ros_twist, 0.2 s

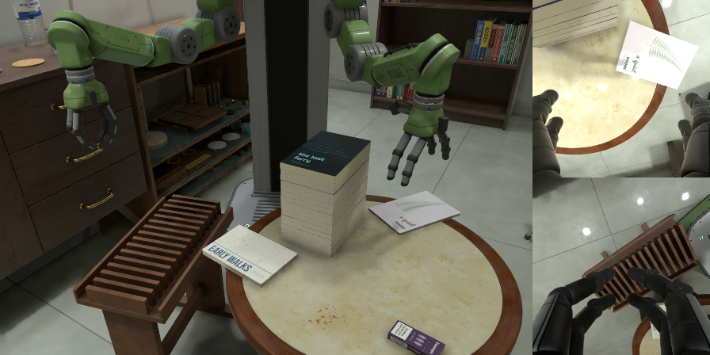R 477 -409 725, 0 0 -100, -75 67 0, 15, tips 18 -16 146, 18 16 146, -18 15 147, -18 -15 147. L 443 359 667, -4 2 -100, -75 66 4, 126, tips 19 82 142, 18 -82 142, -18 -82 142, -18 82 142. Base. Camera 1378 157 1150, -86 -15 -49, -15 99 -4

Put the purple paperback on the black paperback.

right_twist: {linear: {x: 0.000, y: 0.000, z: 0.000}, angular: {x: 0.00, y: 0.00, z: 0.00}}
right_gripper: {position: 0.016}
right_thumb: {thumb_x: 0.000, thumb_y: 0.000, thumb_z: 0.000}
right_index: {index_x: 0.000, index_y: 0.000, index_z: 0.000}
right_middle: {middle_x: 0.000, middle_y: 0.000, middle_z: 0.000}
right_ring: {ring_x: 0.000, ring_y: 0.000, ring_z: 0.000}
left_twist: {linear: {x: -0.112, y: 0.057, z: -0.024}, angular: {x: 0.00, y: 0.01, z: -1.07}}
left_gripper: {position: 0.126}
left_thumb: {thumb_x: 0.000, thumb_y: 0.000, thumb_z: 0.000}
left_index: {index_x: 0.000, index_y: 0.000, index_z: 0.000}
left_middle: {middle_x: 0.000, middle_y: 0.000, middle_z: 0.000}
left_ring: {ring_x: 0.000, ring_y: 0.000, ring_z: 0.000}
cmd_vel: {linear: {x: 0.000, y: 0.000}, angular: {z: 0.00}}
